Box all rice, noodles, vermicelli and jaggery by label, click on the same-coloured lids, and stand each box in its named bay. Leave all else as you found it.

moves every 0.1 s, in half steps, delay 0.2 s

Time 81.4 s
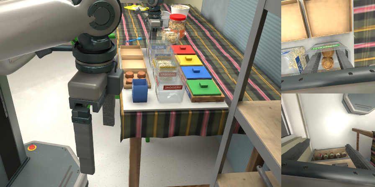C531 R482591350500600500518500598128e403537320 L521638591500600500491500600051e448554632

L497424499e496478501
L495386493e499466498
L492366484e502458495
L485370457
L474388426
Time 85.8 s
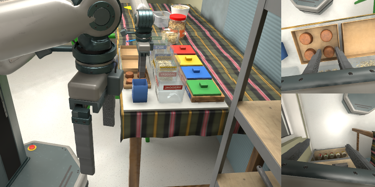C531 R482591350500600500518500598128e403537320 L506643524499600500490500600048e481552602

L499500503502500499497
hold
L499500503500500500497
L498498501e502494495
L498498501499500498497
hold
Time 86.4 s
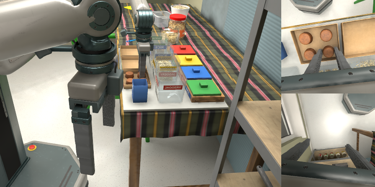C531 R482591350500600500518500598128e403537320 L506643525500600501491499600043e481552602

L498498501500502500497
hold
L500478500500500500500
L502444499
L506404494
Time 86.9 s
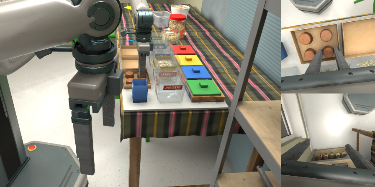C531 R482591350500600500518500598128e403537320 L506643524500600500491500600040e481551602

L511376483
L523364469e508432474
L536366451e521430450
L554384430e534438429
L568410410e547448403
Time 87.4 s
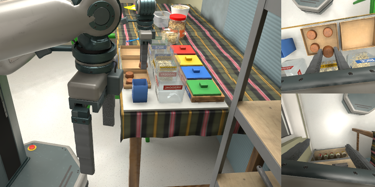C531 R482591350500600500518500598128e403537320 L508627522501600500491500600040e480544601

L580442396
L588472387
L590496382
L591512379
L586520387
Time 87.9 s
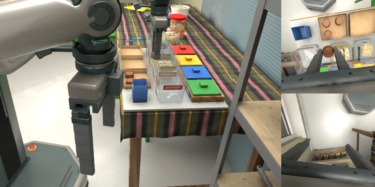C531 R482591350500600500518500598128e403537320 L521611506500600501491499600040e489534584

L576522402
L557518427
L535512456
hold
hold
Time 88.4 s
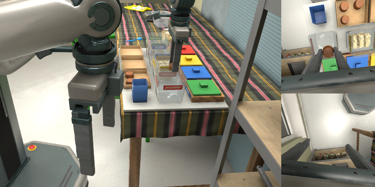C531 R482591350500600500518500598128e403537320 L537614485499600501491499600040e498538559

hold
hold
hold
L499530503497502499500
L498564505e506532500
L498600505
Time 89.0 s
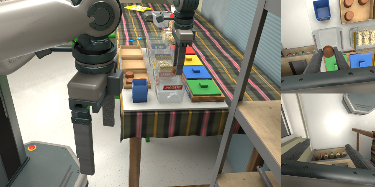C531 R482591350500600500518500598128e403537320 L540615482500600501491499600040e498538556

L499616504
L497614503
L499602503
L497578503
L497558503
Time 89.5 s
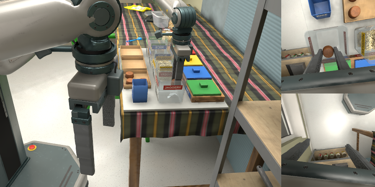C531 R482591350500600500518500598128e403537320 L540631482500600500492500600040e500547556

L498534501
hold
hold
L499500503
hold
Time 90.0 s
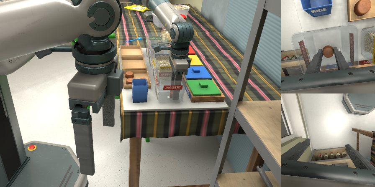C531 R482591350500600500518500598128e403537320 L540643482500600500492500600040e500554556

hold
hold
L498498501500500500509
hold
hold
hold
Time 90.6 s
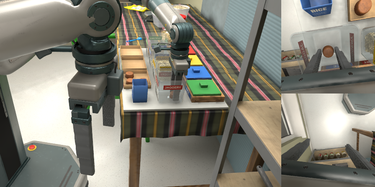C531 R482591350500600500518500598128e403537320 L540643482500600500492500600049e500554556

L499492503
L499462503
L499424503
L497386503e494436502
L493364505
L477358514
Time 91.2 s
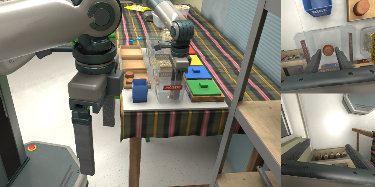C531 R482591350500600500518500598128e403537320 L540639482500600500492500600049e500552556

L459364529
L432396549
L405434567
L388478579e466476597
L379510585e463492602
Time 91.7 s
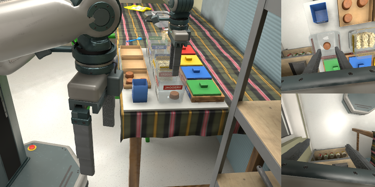C531 R482591350500600500518500598128e403537320 L535614485501600500492501600049e497537562

L379538585
L382558581
L394582573
L409598561
L433606545e492554537
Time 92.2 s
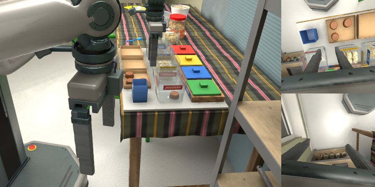C531 R482591350500600500518500598128e403537320 L514615500502600500492500600049e490535582

L457596528
L477568514
hold
L495514504
hold
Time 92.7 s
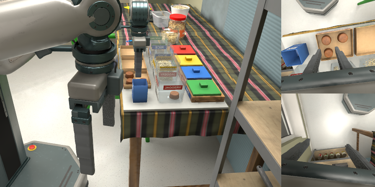C531 R482591350500600500518500598128e403537320 L501633509501600500492500600049e488544590

hold
hold
L498518501501498502500
L501534502
L509544501
